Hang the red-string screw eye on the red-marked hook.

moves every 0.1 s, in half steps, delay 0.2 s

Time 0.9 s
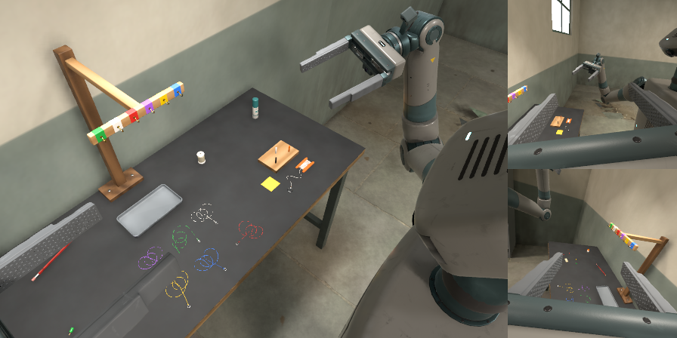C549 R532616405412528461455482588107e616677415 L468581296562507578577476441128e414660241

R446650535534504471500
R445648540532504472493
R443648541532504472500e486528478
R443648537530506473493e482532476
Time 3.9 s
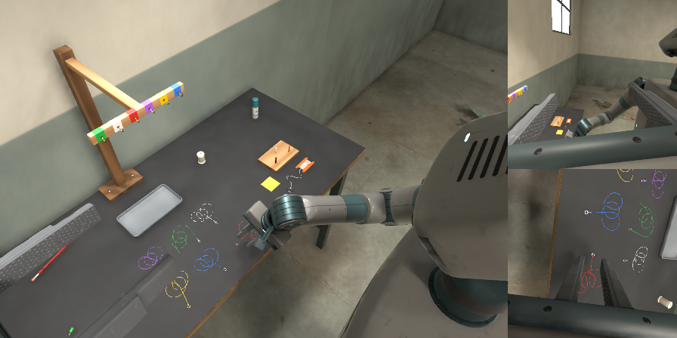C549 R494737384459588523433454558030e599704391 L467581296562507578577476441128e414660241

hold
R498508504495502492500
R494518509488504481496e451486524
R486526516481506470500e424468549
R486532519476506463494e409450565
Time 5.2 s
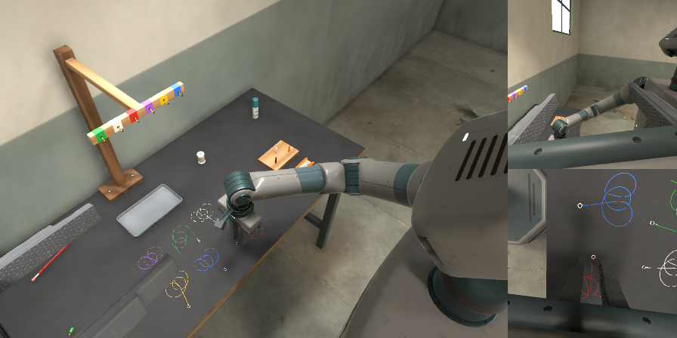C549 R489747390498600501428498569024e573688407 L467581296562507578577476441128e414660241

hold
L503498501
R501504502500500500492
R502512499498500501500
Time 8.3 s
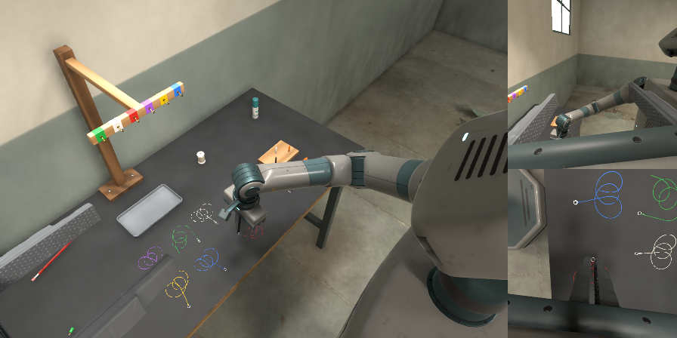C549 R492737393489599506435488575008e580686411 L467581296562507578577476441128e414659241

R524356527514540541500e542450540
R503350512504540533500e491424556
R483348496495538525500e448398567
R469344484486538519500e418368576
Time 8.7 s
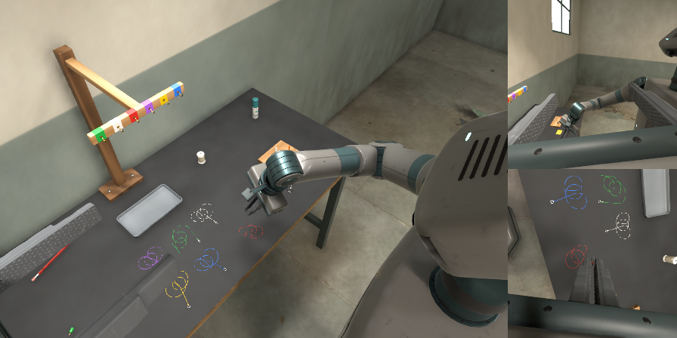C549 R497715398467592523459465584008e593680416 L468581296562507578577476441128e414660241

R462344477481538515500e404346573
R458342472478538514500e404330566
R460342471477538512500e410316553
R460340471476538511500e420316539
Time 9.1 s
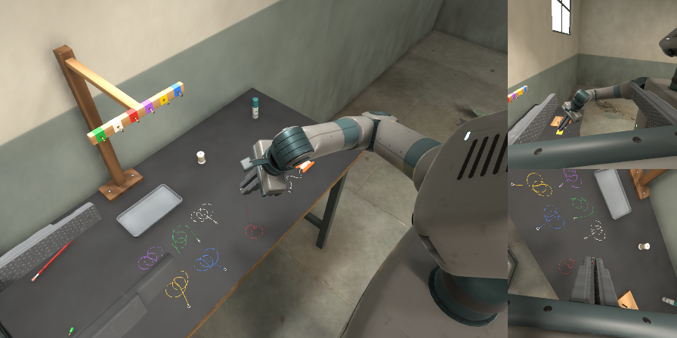C549 R493690397460588526484465592008e583662427 L467581296562507578577476441128e414660241

R458340472476538511500e432306524
R455342470476538511500e440302510
R448348467478538510500e443316496
R434358459477538508500e431336478
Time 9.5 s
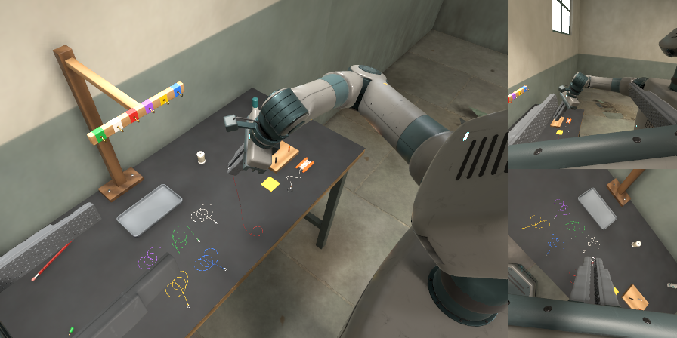C549 R486664393459588524507477597008e569632435 L467581296562507578577476441128e414659241

R419370452477538508500e414370462
R403384445479538508500e401388449
R393394445481536507500e398394437
R390408461487532506500e407410436
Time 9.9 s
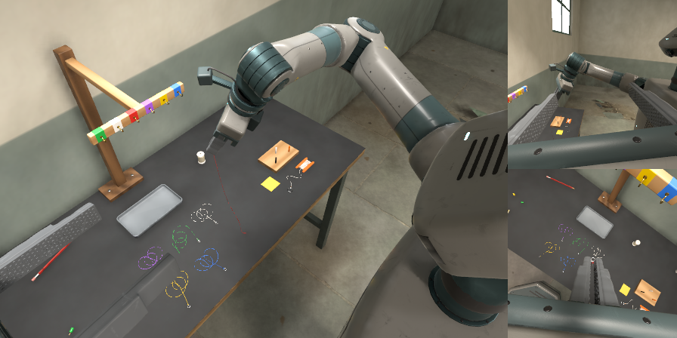C549 R477643388460589522527489596008e558603432 L468581296562507578577476441128e414659241

R395422484492524503500
R414444507497514502500
R439466523
R467484523501502502500
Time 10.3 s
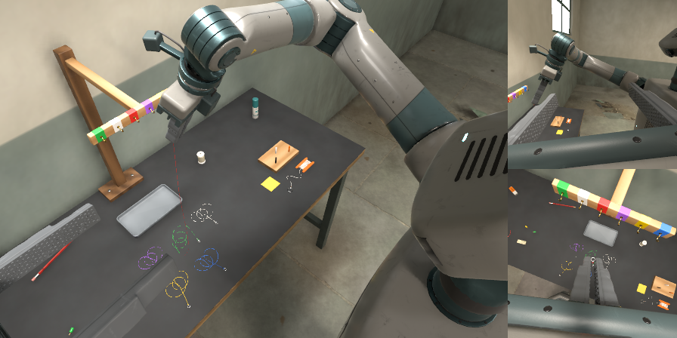C549 R457624380462590521548500588008e542587422 L467581296562507578577476441128e414659241

hold
hold
R502498499
R502498499501500502500
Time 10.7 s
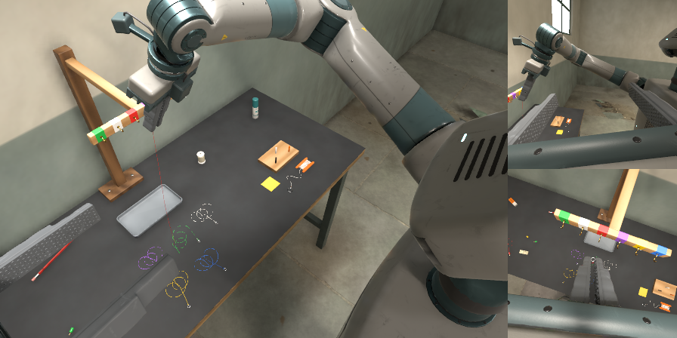C549 R449620383463590521550500586008e537585419 L467581296562507578577476441128e414659241

hold
hold
hold
R491504513
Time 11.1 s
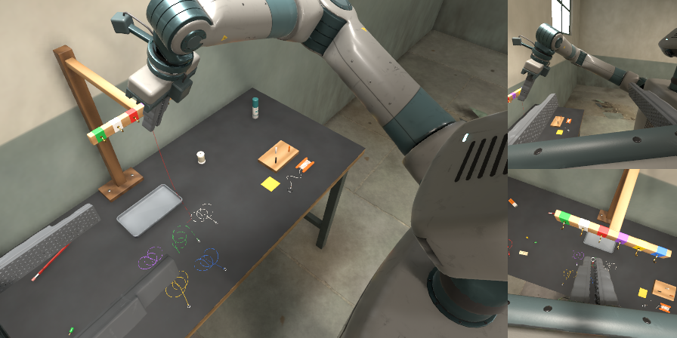C549 R449620382462590522550500586008e537585418 L467581295562507578577476441128e414659241

R476510525
R462514534
R461514535
R474510526
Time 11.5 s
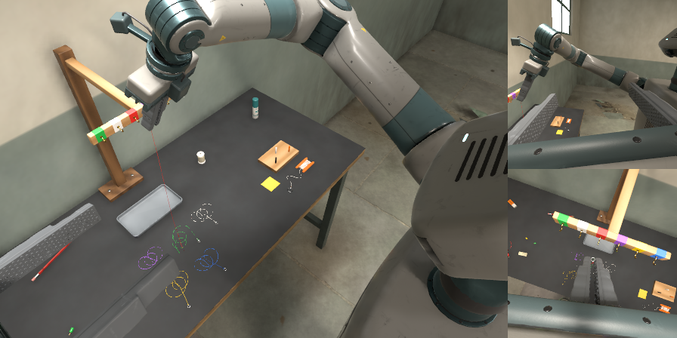C549 R448620383462590522550500586008e537586419 L467581296562507578577476441128e414659241

hold
hold
hold
hold
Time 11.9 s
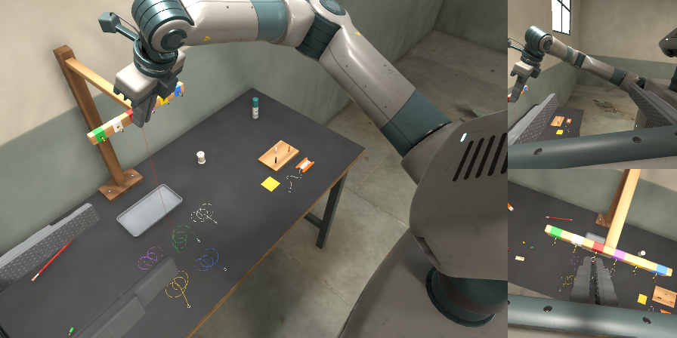C549 R441623389463590522550500586008e535588418 L467581296562507578577476441128e414659241

hold
hold
hold
R503500501
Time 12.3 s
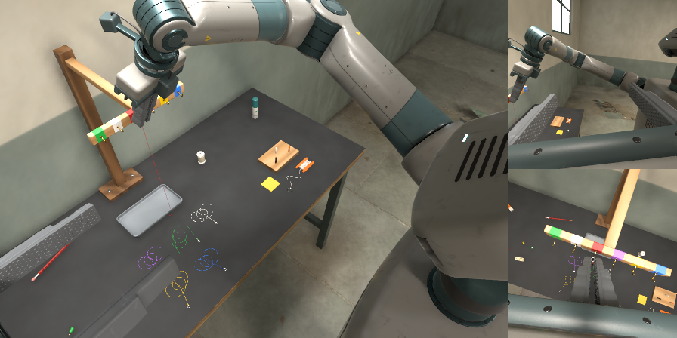C549 R442623389462590522550500586008e535588418 L467581296562507578577476441128e414659241

R504502500
R504506500
R504508500
R503508501
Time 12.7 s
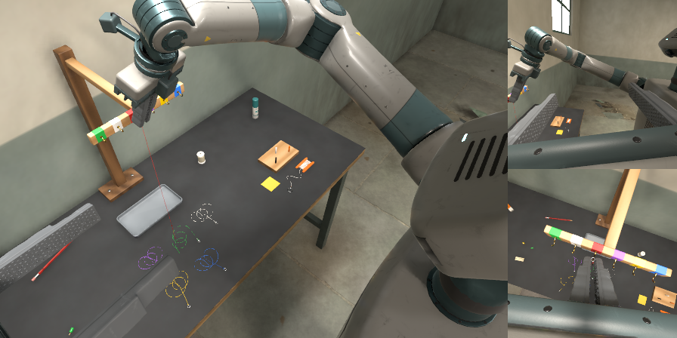C549 R441623389462590522550500586008e535588418 L467581296562507578577476441128e414659241

R503508501
R503508501
R503508501
hold
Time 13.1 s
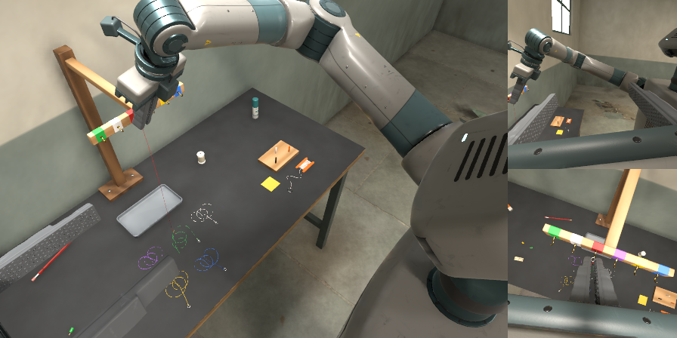C549 R441625389462590522550500586008e535589418 L467581296562507578577476441128e414659241

hold
hold
hold
hold
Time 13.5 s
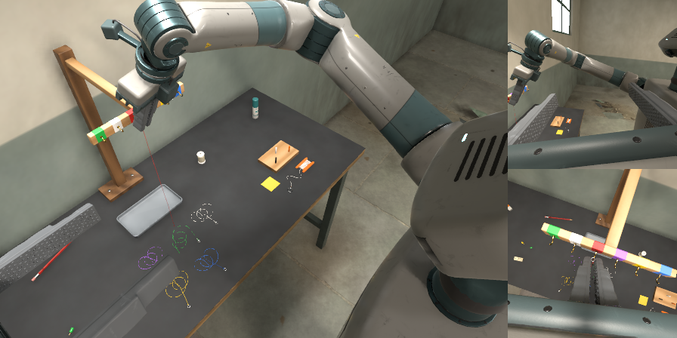C549 R441626389462590522550500586008e535589419 L467581296562507578577476441128e414659241

hold
R506498501
hold
hold
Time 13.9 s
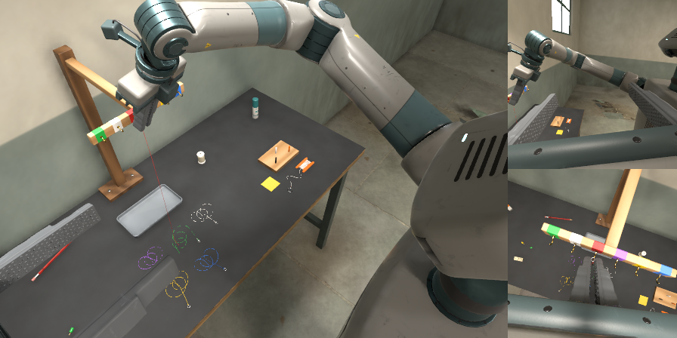C549 R441626389462590522550500586008e535589419 L467581296562507578577476441128e414659241

hold
hold
hold
hold
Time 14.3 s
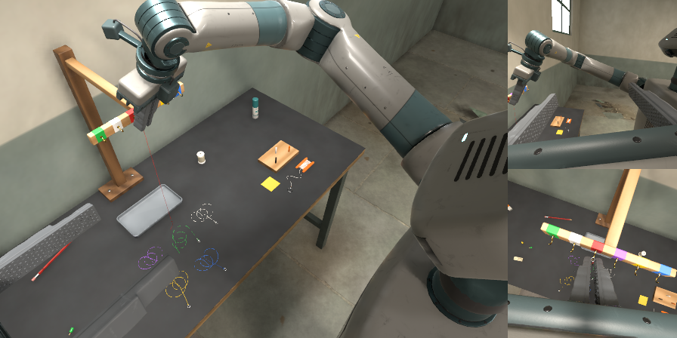C549 R441626389462590522550500586008e535589419 L467581296562507578577476441128e414659241

hold
hold
hold
hold
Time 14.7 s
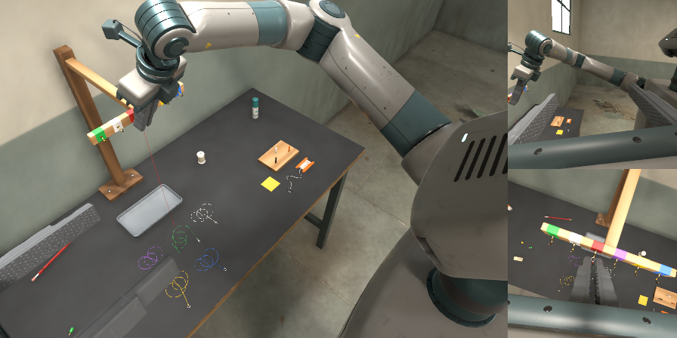C549 R441626389462590522550500586008e535589419 L467581296562507578577476441128e414659241

hold
hold
hold
hold
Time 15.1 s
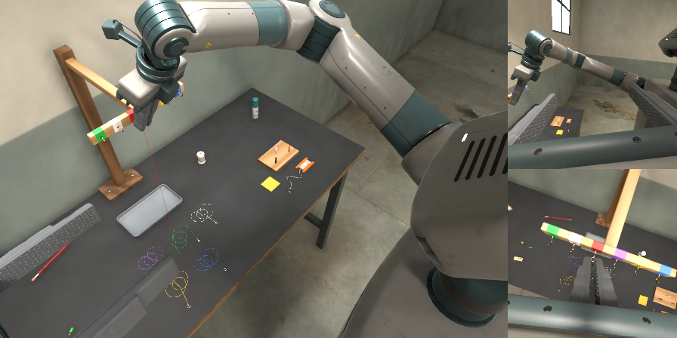C549 R441626389462590522550500586008e535589419 L467581296562507578577476441128e414659241

hold
hold
hold
hold
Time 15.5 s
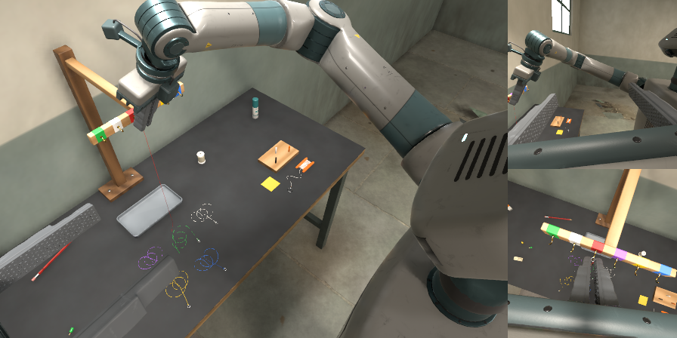C549 R441626389462590522550500586008e535589419 L467581296562507578577476441128e414659241

hold
hold
hold
hold
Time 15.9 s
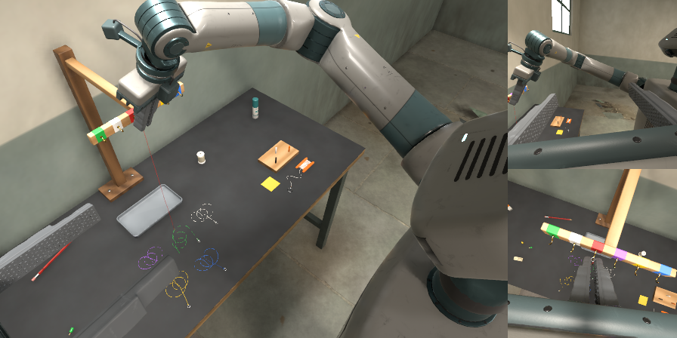C549 R441626389462590522550500586008e535589419 L467581296562507578577476441128e414659241

hold
hold
hold
hold
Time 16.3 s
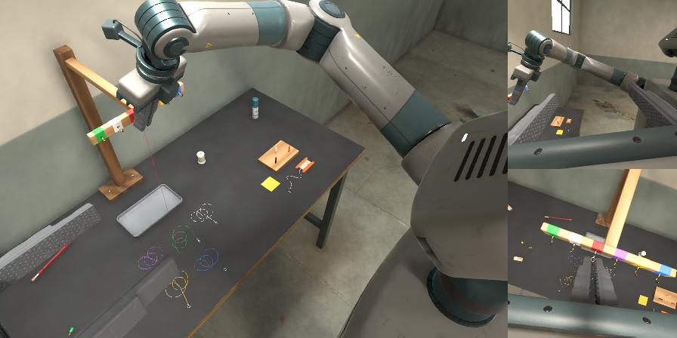C549 R441626389462590522550500586008e535589419 L467581296562507578577476441128e414659241

hold
hold
hold
hold
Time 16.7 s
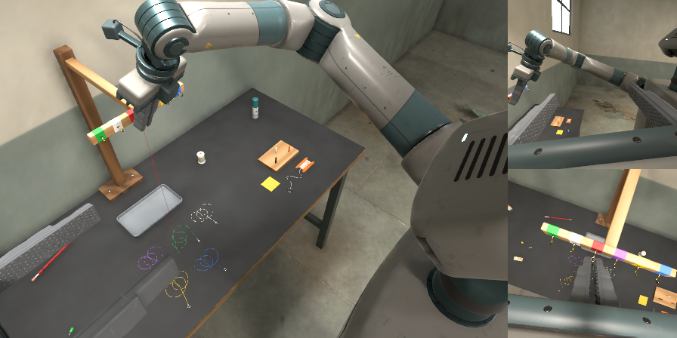C549 R441626389462590522550500586008e535589419 L467581296562507578577476441128e414659241

hold
hold
hold
R504498500500500500512
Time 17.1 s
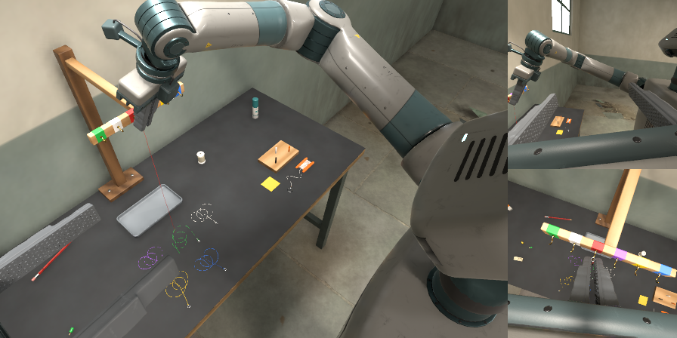C549 R441626389462590522550500586008e535589419 L467581296562507578577476441128e414659241

hold
hold
hold
R510496496500500500507
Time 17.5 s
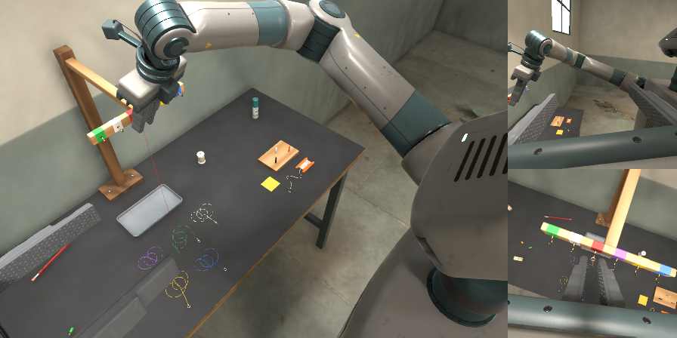C549 R441626389462590522550500586020e535589419 L467581296562507578577476441128e414659241

R524496485501500502500
R542492473503500505520
R561490458507500515500
R574486448511500521521
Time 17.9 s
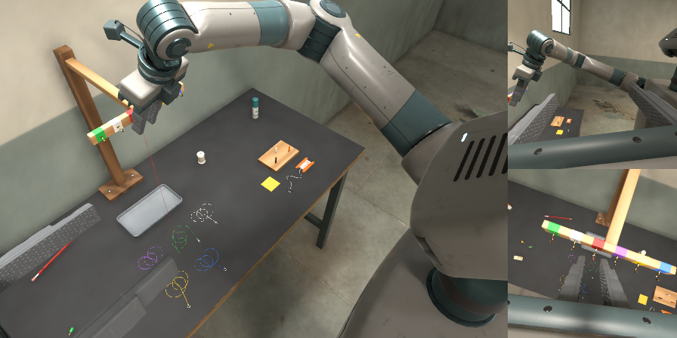C549 R443626388462590522550500586041e536589419 L467581296562507578577476441128e414659241

R580484444516500528500
R576482444517500530512
R567484452514500526500
R550488463510500520500
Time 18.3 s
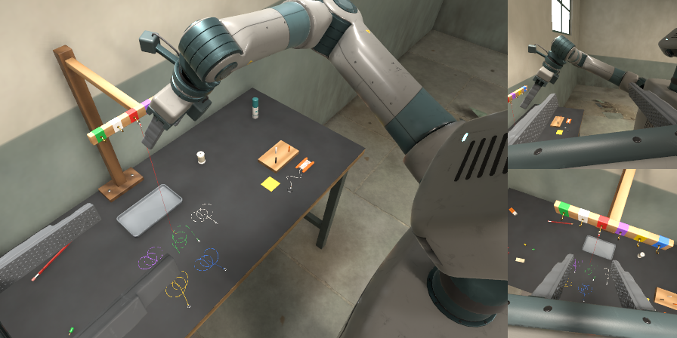C549 R453624381453584527550500586068e541588422 L467581296562507578577476441128e414659241

R530494481506500510500
hold
R506498498
R504498500500500500500
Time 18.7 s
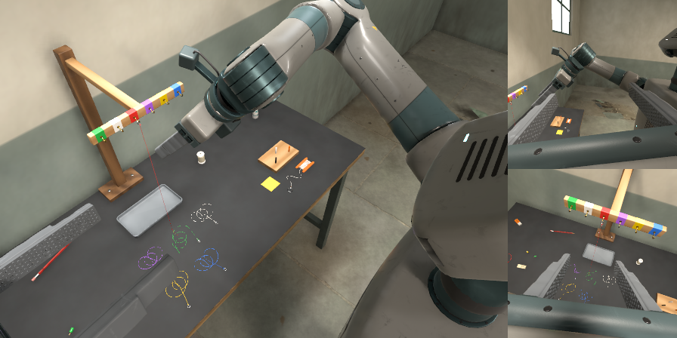C549 R462622374442574533550500587080e544586423 L467581296562507578577476441128e414659241

hold
hold
hold
hold
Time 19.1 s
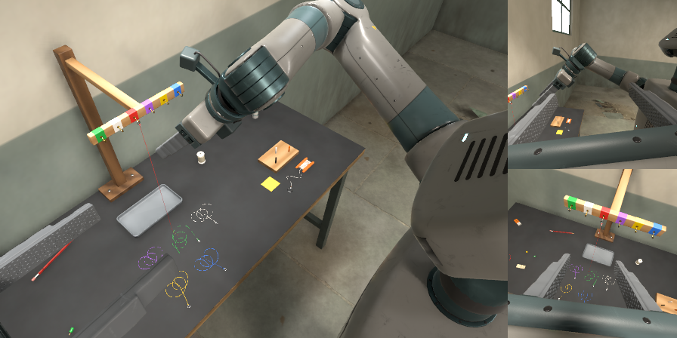C549 R462622374442574534550500586080e544586423 L467581296562507578577476441128e414659241

hold
hold
hold
hold
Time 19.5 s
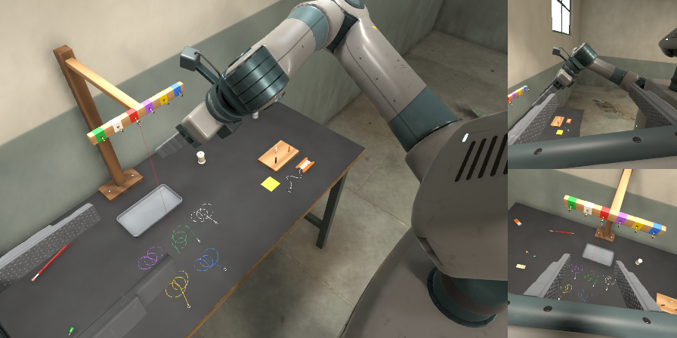C549 R462622374442574534550500586080e544586423 L467581296562507578577476441128e414659241

hold
hold
hold
hold
hold
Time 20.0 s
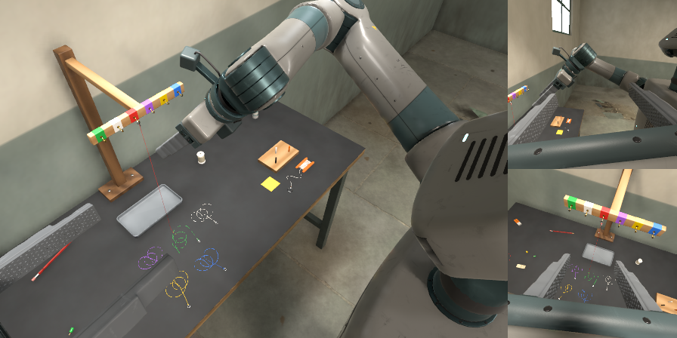C549 R462622374442574534550500586080e544586423 L467581296562507578577476441128e414659241

hold
hold
hold
hold
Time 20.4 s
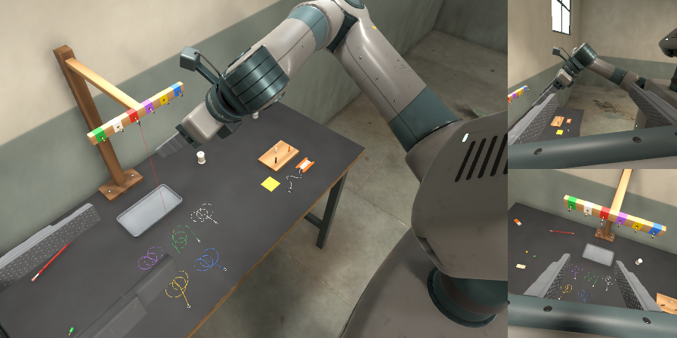C549 R462622374442574534550500586080e544586423 L467581296562507578577476441128e414659241

done
